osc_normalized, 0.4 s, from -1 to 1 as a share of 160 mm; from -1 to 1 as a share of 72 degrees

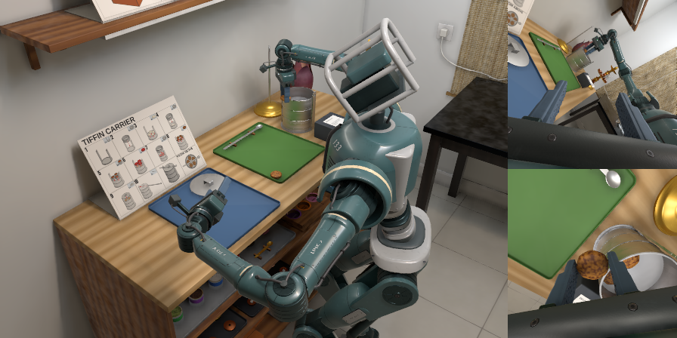R 425 -541 183, -2 -4 -100, 53 -85 2, 41. L 429 194 246, 3 -100 0, -70 -2 71, 68. Base. Camera -11 1172 1050, 26 -78 -57, -95 -30 -3

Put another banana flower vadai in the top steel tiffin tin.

[-0.140, -0.432, 0.245, -0.031, 0.018, 0.398, 0.28, 0.000, 0.000, 0.000, 0.000, 0.000, 0.000, -0.23, 0.000, 0.000, 0.000]
